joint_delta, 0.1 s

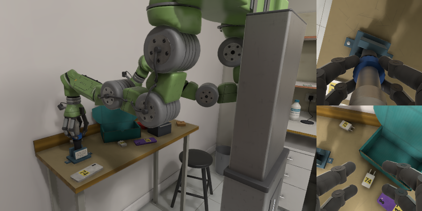R joints -24 -30 96 55 28 -105 131, 554 -14 244, 55 15 -82, 26 -97 0, 35, tips 18 -26 147, 18 25 147, -18 26 147, -18 -25 146. L joints 3 16 68 16 43 -124 151, 606 226 123, 1 0 -100, 36 -93 0, 25, tips 19 20 147, 18 -21 147, -18 -21 146, -18 20 147. Torso joints 735. Base. Camera -245 622 492, 64 -73 -25, -75 -66 2

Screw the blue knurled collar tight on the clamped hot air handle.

R500500500500500500500499t500500500i500501500m500500500r500500499 L501498476540516477243480t500471485i500538478m500538479r500461477 B500500500
